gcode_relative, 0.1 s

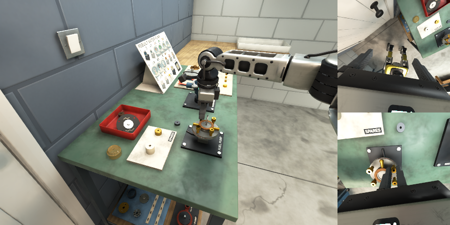R 502 -354 104, 1 0 -100, 82 -57 0, 15. L 381 136 457, 0 0 -100, 0 -100 0, 110. Base. Head -25 36. Camera 120 -37 461, 73 -34 -59, -42 -91 0

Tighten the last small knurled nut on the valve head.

T1 G91 G1 X0.4 Y0.0 Z-0.2 A0.0 B0.0 C-12.8 S9.7
